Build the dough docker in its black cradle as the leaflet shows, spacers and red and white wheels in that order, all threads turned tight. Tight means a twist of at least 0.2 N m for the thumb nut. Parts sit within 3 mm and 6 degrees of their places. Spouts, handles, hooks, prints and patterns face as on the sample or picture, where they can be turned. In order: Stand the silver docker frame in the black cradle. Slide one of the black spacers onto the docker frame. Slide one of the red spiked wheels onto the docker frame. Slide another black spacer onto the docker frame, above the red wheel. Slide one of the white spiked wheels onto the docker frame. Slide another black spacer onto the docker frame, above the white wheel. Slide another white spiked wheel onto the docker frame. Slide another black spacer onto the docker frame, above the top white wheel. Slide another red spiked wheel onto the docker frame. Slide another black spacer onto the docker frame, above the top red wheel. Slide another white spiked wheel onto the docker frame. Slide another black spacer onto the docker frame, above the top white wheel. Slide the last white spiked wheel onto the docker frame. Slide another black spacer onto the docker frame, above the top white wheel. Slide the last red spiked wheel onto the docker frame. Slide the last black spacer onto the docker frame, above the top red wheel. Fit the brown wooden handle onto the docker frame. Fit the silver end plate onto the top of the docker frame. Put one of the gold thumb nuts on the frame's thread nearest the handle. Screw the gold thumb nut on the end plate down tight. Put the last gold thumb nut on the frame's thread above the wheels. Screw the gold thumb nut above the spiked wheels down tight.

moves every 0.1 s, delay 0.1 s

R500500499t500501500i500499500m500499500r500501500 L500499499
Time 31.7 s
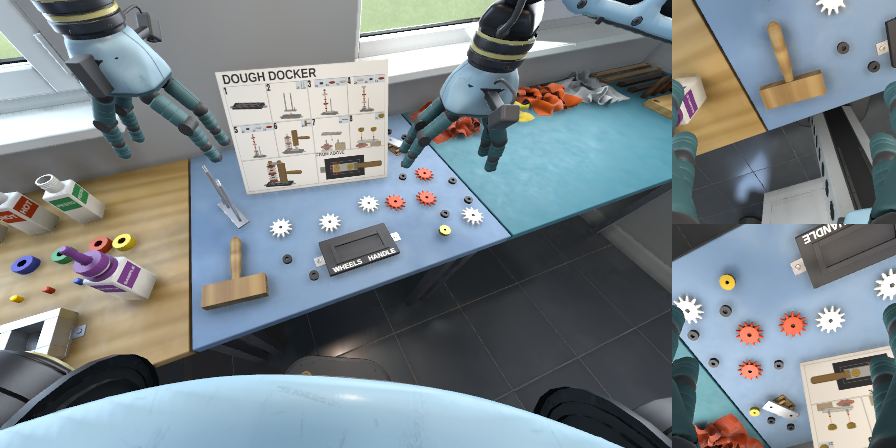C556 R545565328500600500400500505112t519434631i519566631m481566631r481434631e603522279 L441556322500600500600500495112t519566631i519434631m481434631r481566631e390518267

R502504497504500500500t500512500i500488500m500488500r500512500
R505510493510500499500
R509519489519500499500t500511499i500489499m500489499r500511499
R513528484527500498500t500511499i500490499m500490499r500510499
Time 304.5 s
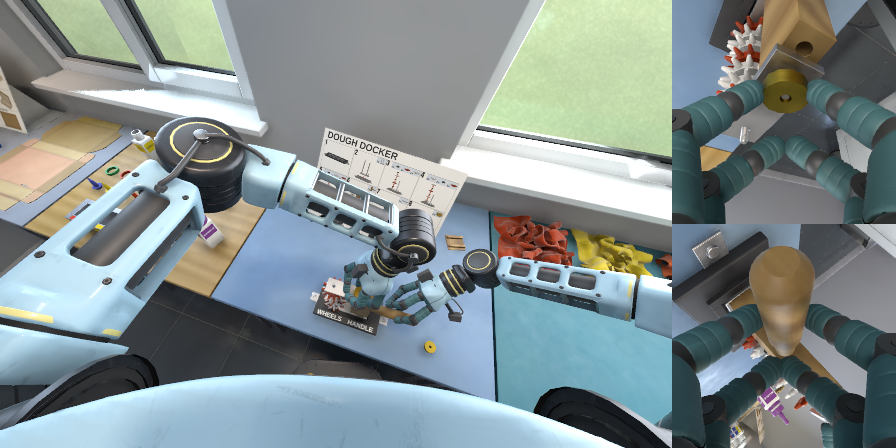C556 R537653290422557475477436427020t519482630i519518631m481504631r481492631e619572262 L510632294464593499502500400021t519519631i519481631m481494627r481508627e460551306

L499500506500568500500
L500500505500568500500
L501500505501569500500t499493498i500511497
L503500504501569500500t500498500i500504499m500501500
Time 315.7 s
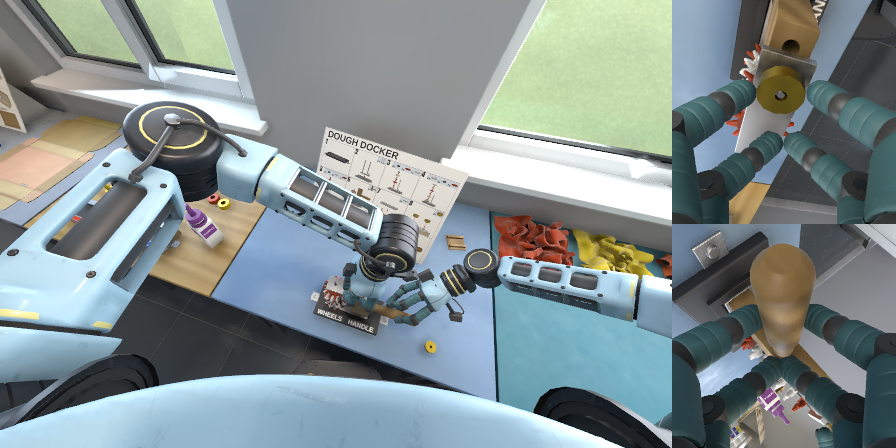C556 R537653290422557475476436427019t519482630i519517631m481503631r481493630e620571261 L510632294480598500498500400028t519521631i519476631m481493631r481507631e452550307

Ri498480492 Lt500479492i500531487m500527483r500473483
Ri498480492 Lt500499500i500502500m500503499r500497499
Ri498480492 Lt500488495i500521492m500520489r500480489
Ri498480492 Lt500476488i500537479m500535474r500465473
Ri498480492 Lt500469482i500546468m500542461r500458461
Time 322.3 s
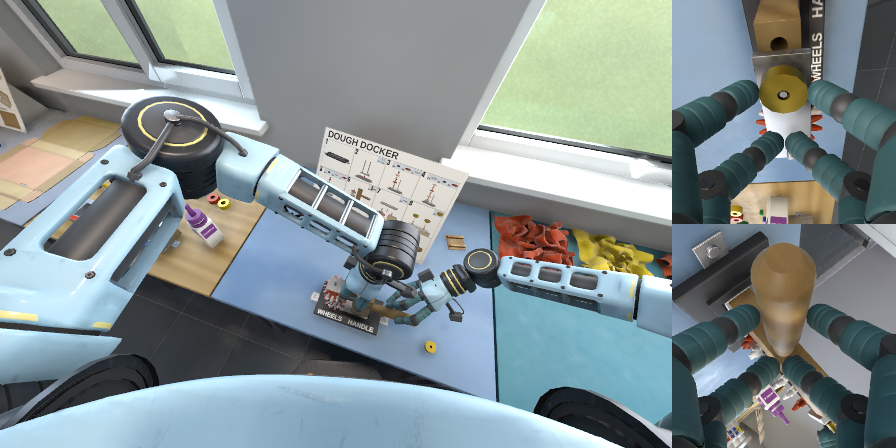C556 R537653290422557475476436427033t519475631i519524631m481511631r481485631e620571261 L511632296481598509459500409032t519524630i519475631m481488631r481513631e453548307

Rt500497500i500505500r500486500 Lt499505501i500498500m500485500
Lt500498501r500506500
Ri500499500 Lr500503500
hold
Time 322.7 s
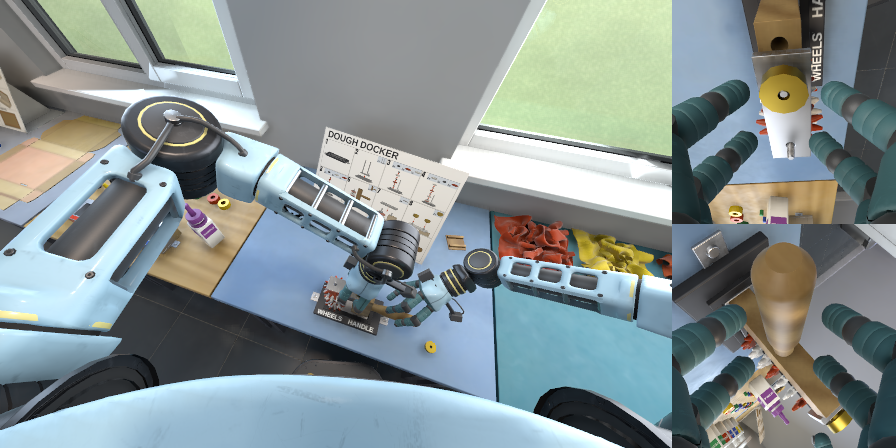C556 R537653290422557475476436427042t519471631i519530631m481528631r481472631e620571261 L511632296481598509459500409038t518527631i519473631m481474631r481525631e453548307

Rm500501500
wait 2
R502496501t500502500i500496499m500496499r500504499 L499495499
R506492503t500505499i500491498m500491498r500509498 L499490500500499499500t500499500m500502500r500498500
R513487505500499499500t500502500i500497500m500497500r500503500 L497485503500493500500i500501500m500501500r500499500
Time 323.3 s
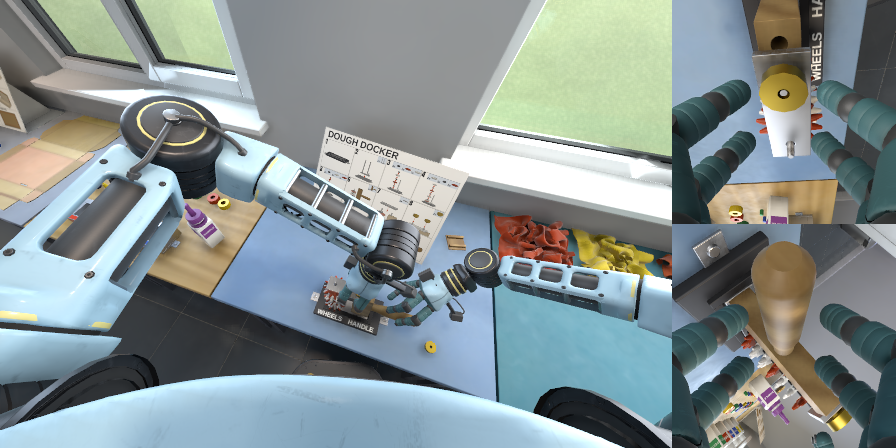C556 R538652291422557475476436427036t519474631i519526630m481525630r481475630e620571261 L511631296481598509459500409037t519526631i519473631m481474631r481526631e452548307

R520485503501498498500t500500501i500501501m500502501r500498501 L494483508500484501500
R531487496504495494500t500498501m500504501r500496501 L490486516500470502500
R539493486508493489500 L487491523500458502500i500501500
R543503473514491483500 L485498528500447503500
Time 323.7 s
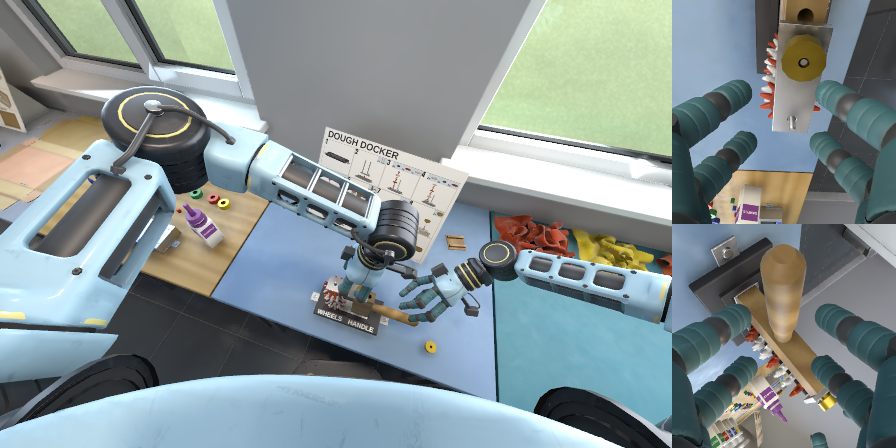C556 R548648290427563474476441423037t519473631i519526631m481526631r481474631e624566255 L508626301478598502489500401036t519526631i519474631m481474631r481525631e449546308

R541513463521490478500 L483503530500441504500
R533526458528489474500 L482508529499438505500
R523536458532488473500 L480512527498437505500
R511536465530489478500 L478515525497436504500e478512501
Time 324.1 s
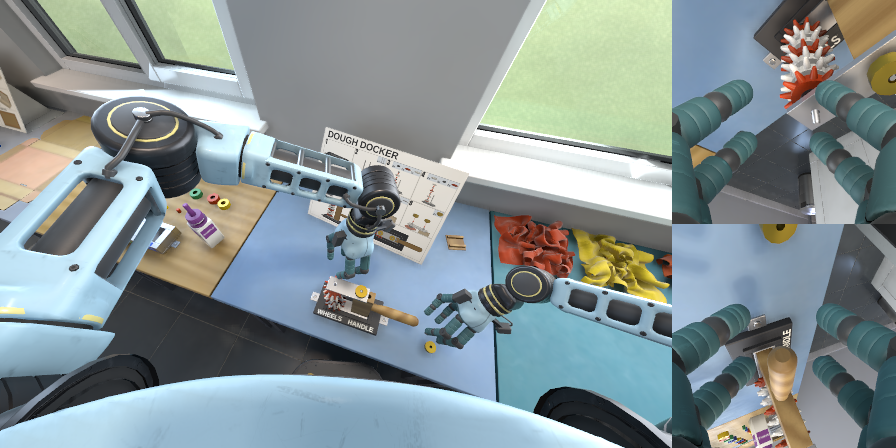C556 R562657277451587490474474407037t519473631i519527631m481527631r481473631e628560240 L502628311478596483559500419035t519526631i519474631m481474631r481525631e443550308

R503529474525490485500 L477518523496436503500
R499518484516493492500 L475520520496437502500
L474522518495437501500
L473523516495437500500
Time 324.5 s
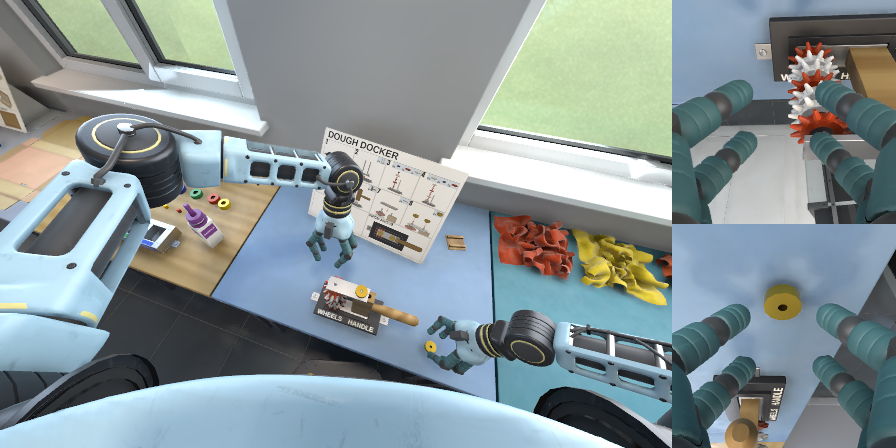C556 R564665271463593506481499402038t519473631i519527631m481527631r481473631e628560236 L494636318495594466599499484035t519526631i519474631m481474631r481525631e432555307

L472523515495436500500
L471523514495436499500
L471523513496438498500e454508483
L475520510497447497500e462505484
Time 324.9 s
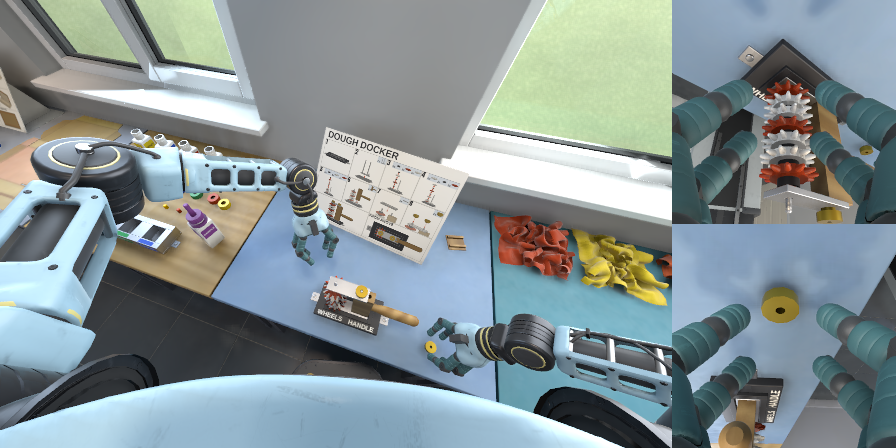C556 R564665271463593507481500402038t519473631i519527631m481527631r481473631e628560236 L486644324523592468582500558035t519526631i519474631m481474631r481525631e416560303

L480515508498459497500
L488508504499476498500
L494504501499489499500
hold
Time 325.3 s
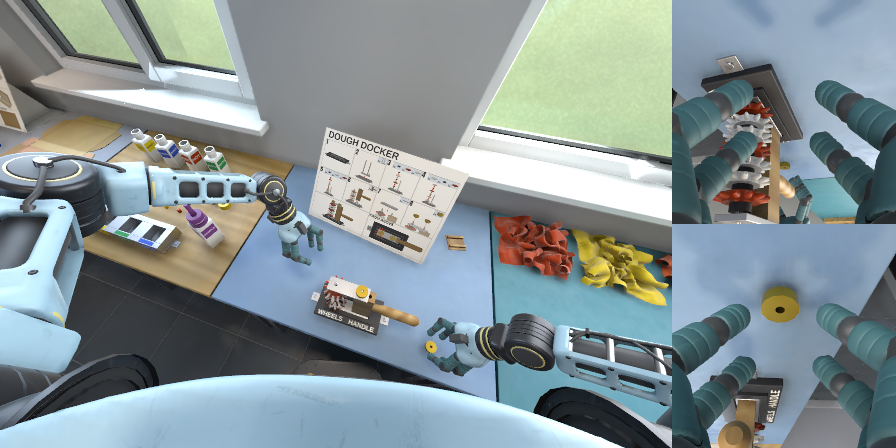C556 R564665271463593507481500402038t519473631i519527631m481527631r481473631e629560236 L481648326536590477555499584035t519526631i519474631m481474631r481525631e408561299

hold
L500499499
hold
hold
L500499499
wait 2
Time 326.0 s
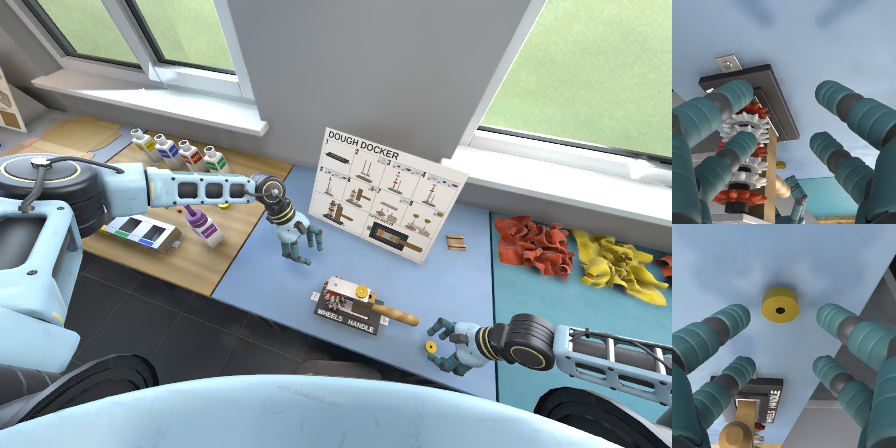C556 R564665271463593507481500402038t519473631i519527631m481527631r481473631e628560236 L481648326536590477554500584035t519526631i519474631m481474631r481525631e408561299

R496502500501499500500 L500499499
R492506501501498500500
R489510502500497500500
R487513502500496500500
R490514502
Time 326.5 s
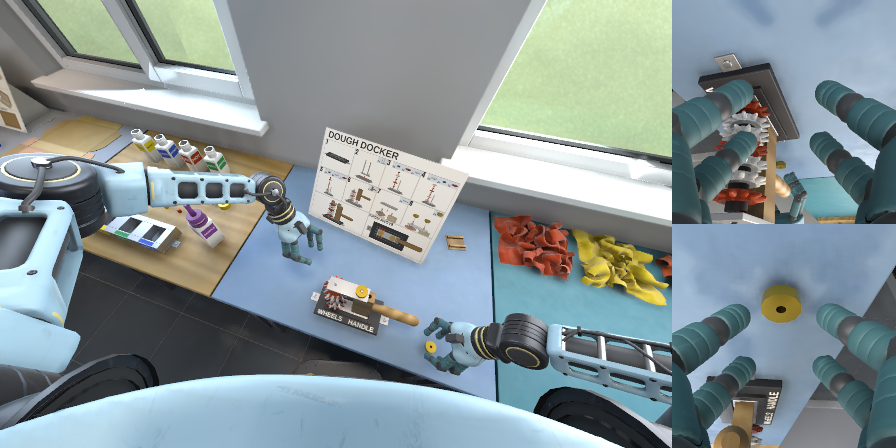C556 R561668272463593506484500401038t519473631i519527631m481527631r481473631e628563241 L481648326536590477554500584035t519526631i519474631m481474631r481525631e408561299

R492513501500498500500
R496510500
R498507499t500505500i500495500m500495500r500506500
Rr500510500
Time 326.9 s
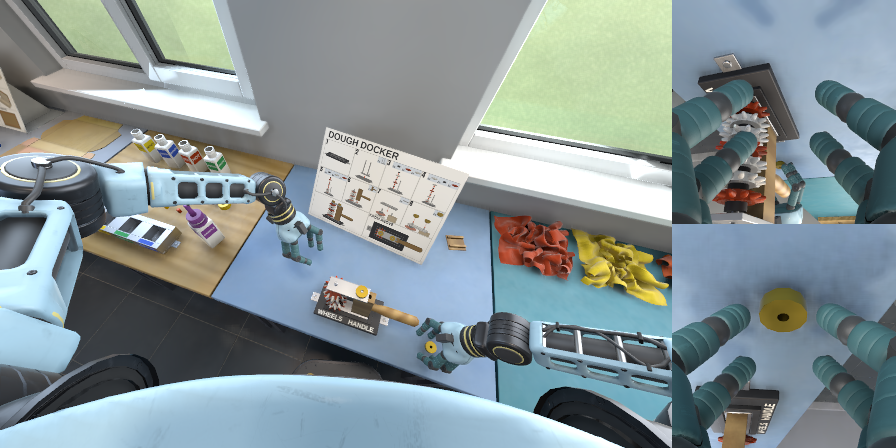C556 R559672272462593505486500401037t519473631i519527631m481527631r481473631e626566245 L481648326536590477554500584035t519526631i519474631m481474631r481525631e408560298

Rt500505500i500495500m500495500r500505500
R499501499t500506500i500495500m500495500r500505500
Ri500495500m500495500r500503500
Rt500501500i500498500m500499500r500501500
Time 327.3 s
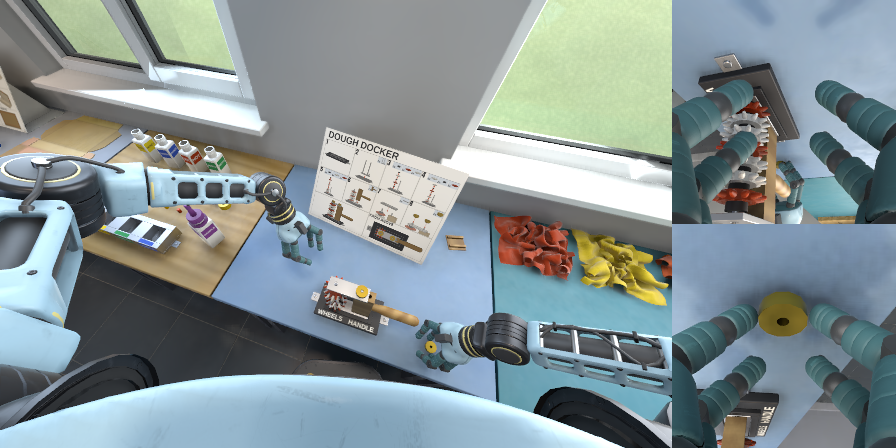C556 R559673272463593505486500401026t519479631i519521631m481521631r481481631e627566245 L481648326536590477554500584035t519526631i519474631m481474631r481525631e408561299

Rt500504498i500493498m500494498r500506498
Rt500507497i500488496m500490496r500510496
Rt500509497i500486495m500488496r500512496
hold
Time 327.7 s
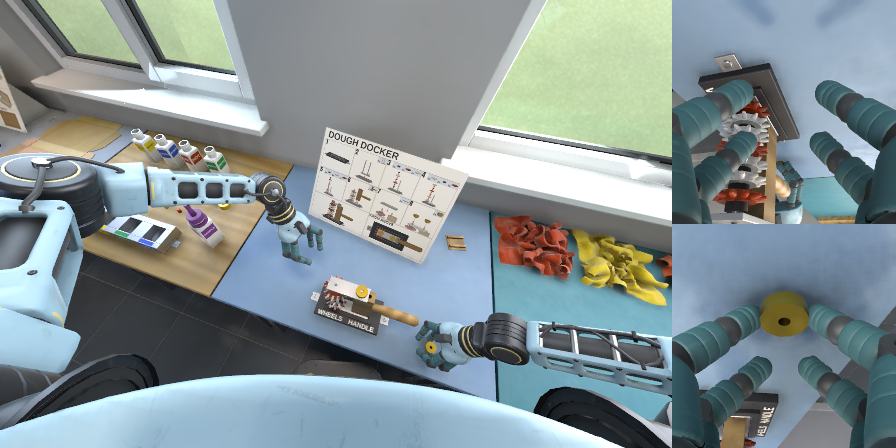C556 R559673272463593505486500401022t519481630i519520631m481513629r481488629e626567245 L481648326536590477554500584035t519526631i519474631m481474631r481525631e408561299

hold
hold
R500497500
R501493500
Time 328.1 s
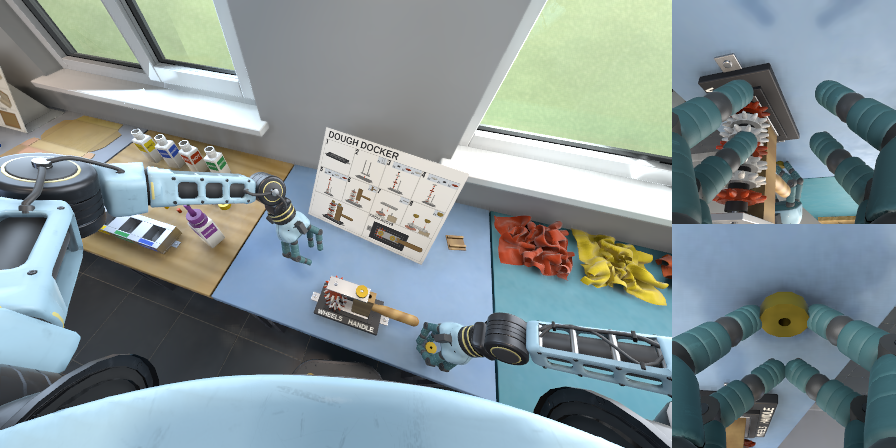C556 R559673272463593505486500401022t519482630i519519631m481508627r481493627e626566245 L481648326536590477554500584035t519526631i519474631m481474631r481525631e408561299

R503482503t500506499i500488497m500501501r500499501
R506471508t500504500i500493499m500505502r500496502
R508457518t500503500i500494499m500506502r500495502
R506447527500498500500t500504499i500493498m500503501r500497501
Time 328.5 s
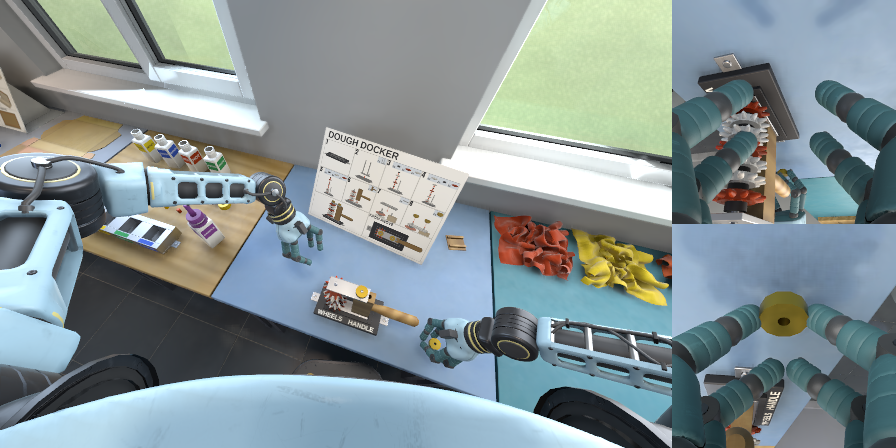C556 R561664275463593505486500401023t519481631i519520631m481511629r481491629e628561240 L481648326536590477554500584035t519526631i519474631m481474631r481525631e408561299

R495440536500495500500t500505498i500491497m500499500r500500499
R481438541500492500500t500506498i500489497m500497499r500502499
R463441539500489500500t500507498i500488496m500496499r500503499
R448447535500488500500t500508497i500487495m500496498r500504498e491501556
